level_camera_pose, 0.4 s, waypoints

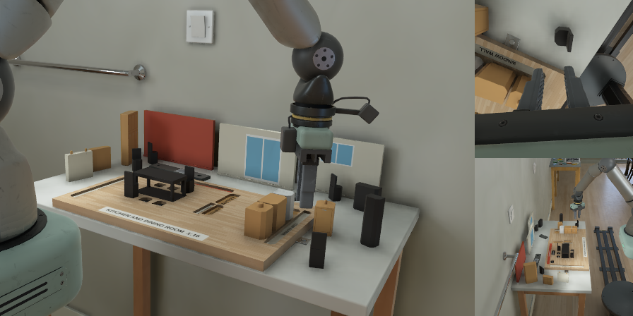R 121 247 713, 0 100 0, 3 0 -100, 24. Base. Camera 360, 1 25 97, 100 -5 0
R530562428500600500503500400024 B500500500

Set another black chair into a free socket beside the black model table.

R537568422500600500483500401021
